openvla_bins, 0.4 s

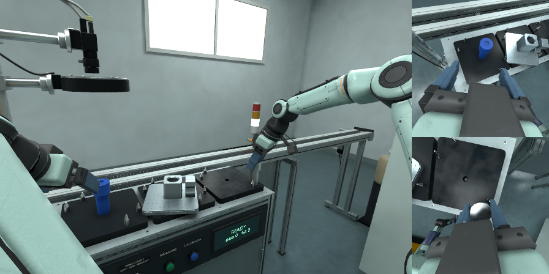R 177 99 766, -35 82 45, 59 -18 78, 43. L -294 105 448, -5 47 88, 100 3 4, 94. Camera 1233, 3 -97 -25

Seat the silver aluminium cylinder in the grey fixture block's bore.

117 84 111 128 128 128 91 128 128 128 128 128 128 254
